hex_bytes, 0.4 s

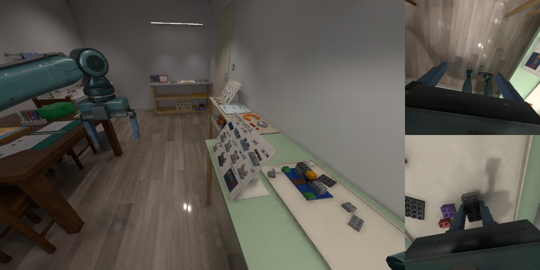R 657 521 -16, 1 100 0, 97 -1 25, 30. L -274 224 371, 0 100 0, 98 0 19, 110. Base. Camera 569, 0 51 86, 100 0 0

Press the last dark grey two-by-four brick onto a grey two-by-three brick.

ACB7FF5FA800802835FFF800800800800800800000800800800
